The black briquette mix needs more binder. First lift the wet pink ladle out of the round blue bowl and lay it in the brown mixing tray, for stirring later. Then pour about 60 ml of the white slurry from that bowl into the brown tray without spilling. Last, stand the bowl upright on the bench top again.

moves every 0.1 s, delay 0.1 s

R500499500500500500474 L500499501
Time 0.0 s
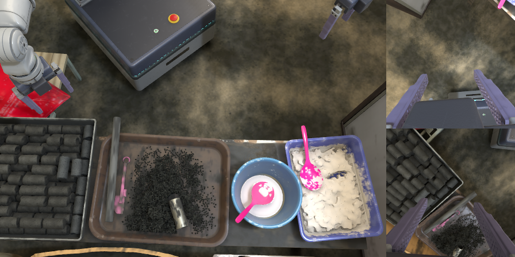C571 R409701338500600500576500564080e409639363 L593701392500600500424500435080e577639412

R505499497499497501500
R512499493498493503500 L500499500
R524498485497487505500
R534498476496482507500
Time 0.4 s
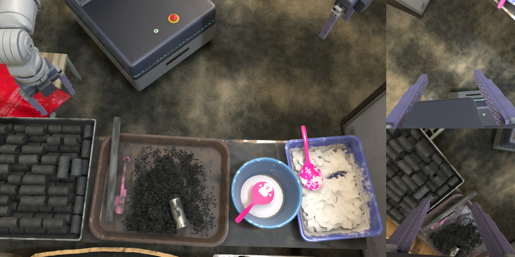C571 R414701335496600498570504571063e415639361 L593701392500600500424500435080e577639412

R544497469495477509500
R548496466495475510500
R551495463495474510500 L500499501
R552494462494475510500
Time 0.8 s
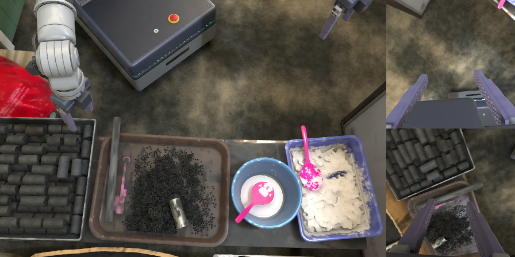C571 R433700321485598488541517590054e437639353 L593701392500600500424500435080e577639411

R552493463494476510500
R553492464495476509500
R554492463495477509500
R553492464495478509500
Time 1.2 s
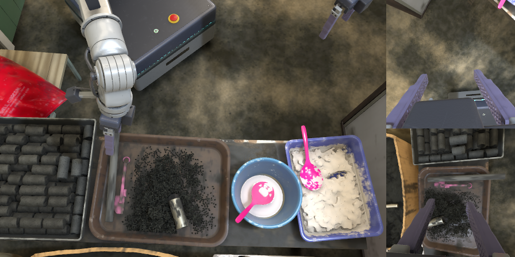C571 R454698306478594475506527596054e459639345 L593701392500600500424500435080e577639412

R554491465495478508500
R555491466495478508500
R555491466495479508500
R555491467495479508500
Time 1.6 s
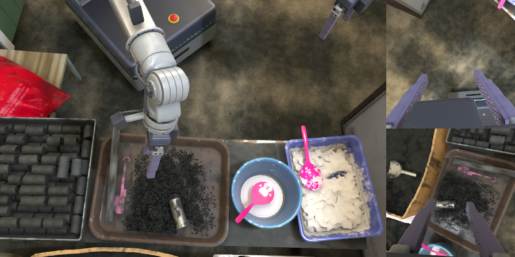C571 R477695291477590462473532591054e480639337 L593701392500600500424500435080e577639412

R556491468495479508500
R556490469495480507500
R557490470495480507500
R557491471496481507500
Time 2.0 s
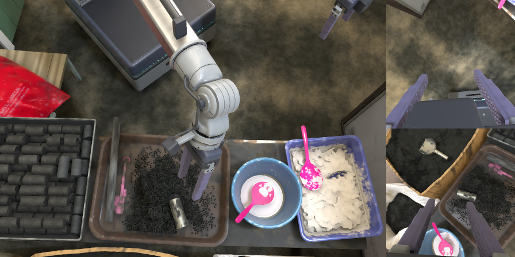C571 R497692280479585452449533579054e495639332 L593701392500600500424500435080e577639412

R558491473496481507500
R555491474496482507500
R546492480496485506500
R534493485497489504500
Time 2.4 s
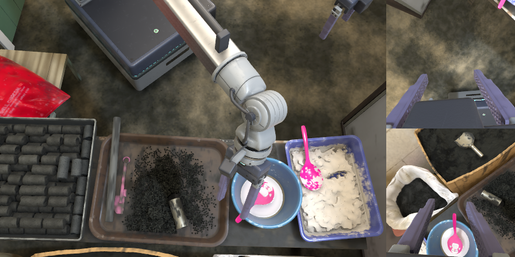C571 R522689268485580442425529560054e517639324 L593701392500600500424500435080e577639412

R520495492498493502500
R508497497
hold
hold
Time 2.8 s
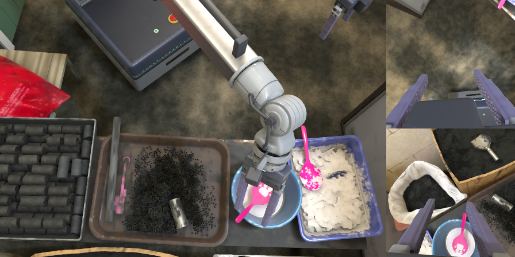C571 R528688265487579440421529555054e521639323 L593701392500600500424500435080e577639412

hold
hold
hold
R498498501
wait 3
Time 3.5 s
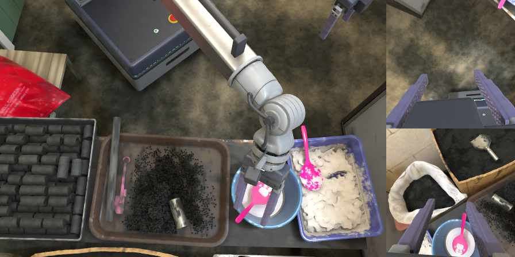C571 R527688265487579440421529555054e520639324 L593701392500600500424500435080e577639412

hold
R500501501e501503500 L500502501e500503500
R500506501e501508500 L500507501e500508500
R500512501e501514500 L500513501e500514500
R500517500e500519500 L499518500e500519500
R499523500e500522498 L499523500e500522500
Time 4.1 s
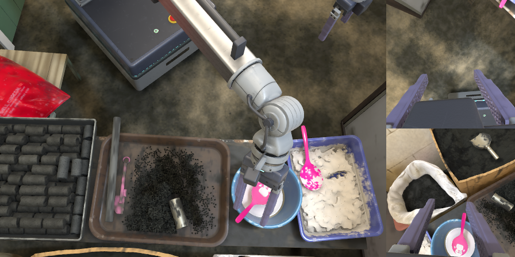C571 R527692265487579440421529555054e521644324 L593705392500600500424500435080e577644412

R499527500e500524497 L499527500e500524500
R499528501e500524497 L500528501e500524500
R500527501e500524498 L500529501e500524500
R500527501e500524498 L500530501e500524500
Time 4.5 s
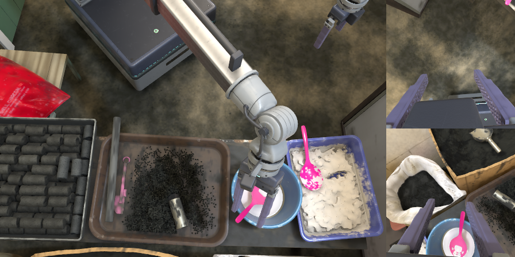C571 R527701265487580441421528555054e520651323 L593714392500600500424500435080e577651412

R499525501e500523499 L500529500e500523500
R499525501e500523500 L500528500e500523500
R500525500e500524500 L499528501e500524500
R500525500e501523499 L499528501e500523501
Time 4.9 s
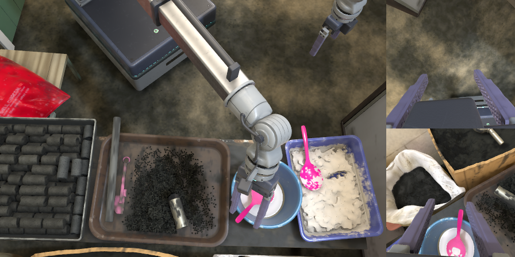C571 R527712265487580441421528555054e520661323 L593724392500600500424500435080e577661411

R500526501e500524499 L499529501e500524500
R499525501e500524500 L500529500e500524500
R499526501e500523499 L500529500e500523500
R500526500e500523499 L500529500e500523500
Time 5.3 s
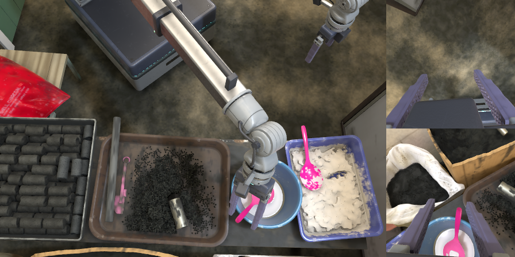C571 R527723265487580441421528555054e520674323 L593735392500600500424500435080e577674412

R500525500e501523499 L500529501e500523500
R500525501e500523500 L500529501e500523500
R500525501e500523500 L499528501e500523500
R500525501e500523500 L499528500e500523500
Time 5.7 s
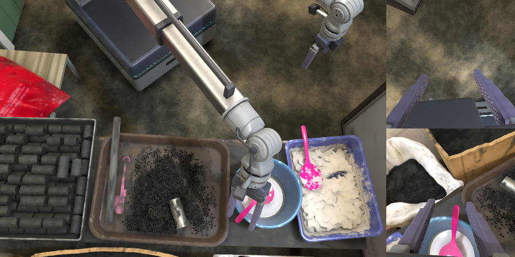C571 R527733265487580441421528555054e520684323 L593745392500600500424500435080e577684412

R499522500e500523501 L500525500e500523500
R499517500e501522503 L500520500e500522500
R500510501e501514502 L500513501e500514500
R500503501
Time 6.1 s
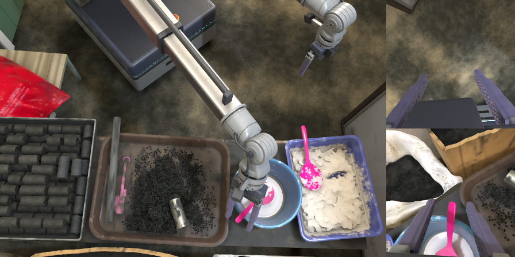C571 R527741265487579440421528555054e520691323 L593754392500600500424500435080e577691411

hold
hold
hold
R500499502500500500482
R501499504500500501468
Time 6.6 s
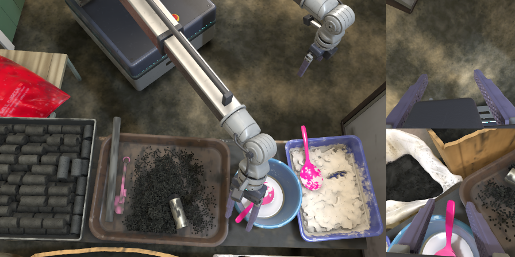C571 R527742265487579440421529555054e521692324 L593755392500600500424500435080e577692412

R502499506501501501500
R502499506
R502499504
hold
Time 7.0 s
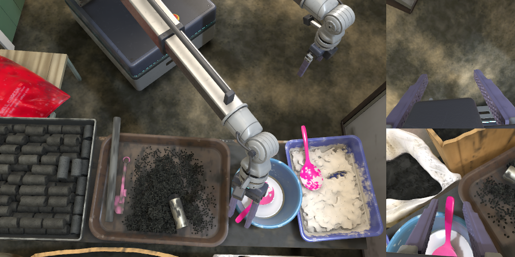C571 R528742267486579441422527556034e522692325 L593755392500600500424500435080e577692412

R500499501500500500481
hold
hold
hold
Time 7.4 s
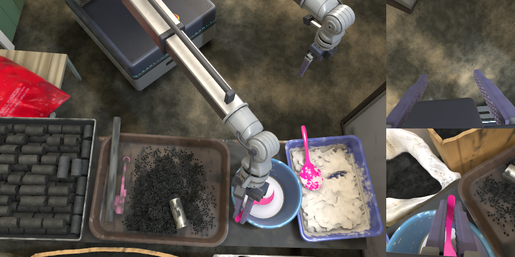C571 R528742268486580441422527556011e522692325 L593755392500600500424500435080e577692412

R500498500
hold
hold
hold
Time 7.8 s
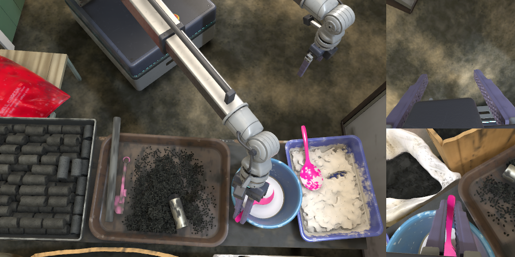C571 R528742268486579441422527556011e522692325 L593755392500600500424500435080e577692412

hold
hold
hold
R500496501 L499497500
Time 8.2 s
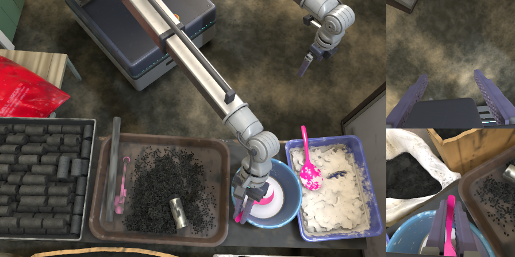C571 R528742267486579441421527556011e522692325 L593755392500600500424500435080e577692412

R500490501e501492500 L499490500e500492500
R500481500e501483501 L500481500e500483500
R500473500e501477501 L500473501e500477500
R500469501e501476503 L500470501e500476501
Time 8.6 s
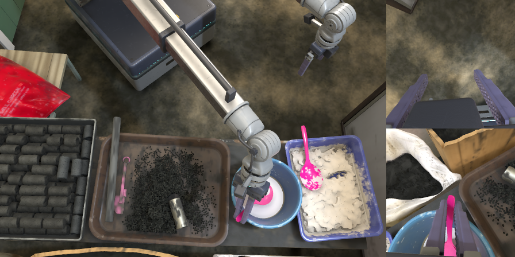C571 R528738267486579441421527556010e522686325 L593751392500600500424500435080e577686412

R500500501e499494495 L500500500e500494500
Re500512498 L500511500e500512500
R499513499
hold
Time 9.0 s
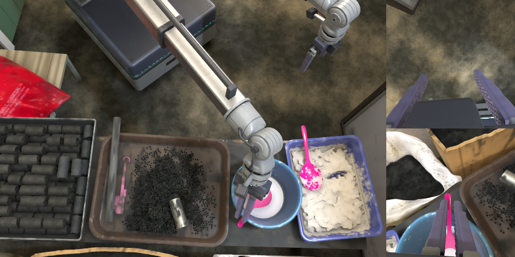C571 R528736267486580442422527556010e522686324 L593749392500600500424500435080e577686411

hold
hold
hold
hold
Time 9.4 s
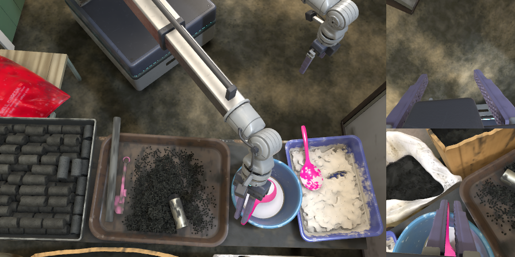C571 R528737267486579441421527556010e522687325 L593750392500600500424500435080e577687411

hold
hold
hold
hold
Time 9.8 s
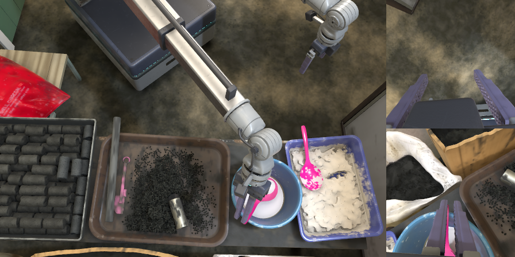C571 R528737267486579441421527556010e522687325 L593750392500600500424500435080e577687411

hold
hold
hold
hold
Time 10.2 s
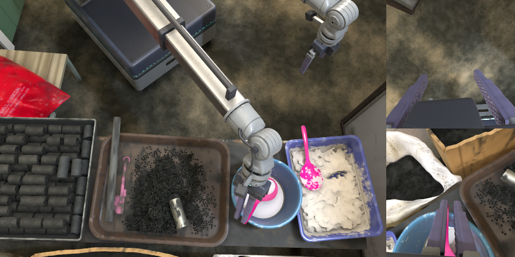C571 R528737267486579441421527556010e522687325 L593750392500600500424500435080e577687411

hold
hold
hold
hold
